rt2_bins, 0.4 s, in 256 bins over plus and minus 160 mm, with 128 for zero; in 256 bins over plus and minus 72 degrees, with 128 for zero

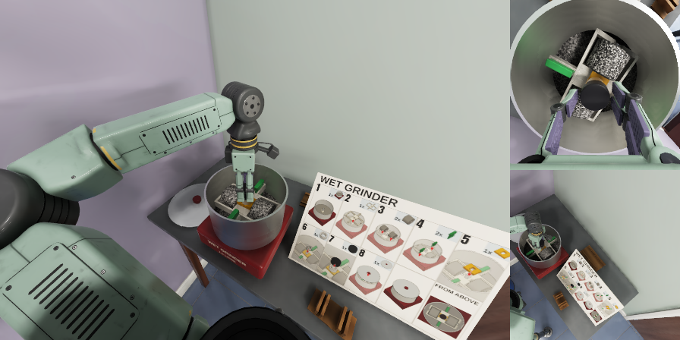R 601 29 230, 0 0 -100, -100 2 0, 56. Base. Camera 242 0 582, 78 0 -62, 1 -100 0

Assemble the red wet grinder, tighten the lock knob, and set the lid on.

0 128 128 128 128 128 220 136 128 128 128
